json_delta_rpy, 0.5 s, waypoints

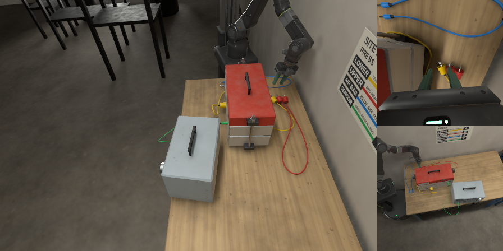R 572 62 969, -7 -26 -96, 1 97 -26, 36. Base. Camera 1523 -561 1800, -68 5 -73, 19 98 -10

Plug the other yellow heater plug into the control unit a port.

{"arm": {"position": {"x": 3.9, "y": -7.8, "z": -40.6}, "rotation": {"roll": 0.2, "pitch": 2.1, "yaw": 0.2}}, "base": {"forward": 0.1, "left": 0.0, "turn_left": 0.0}}
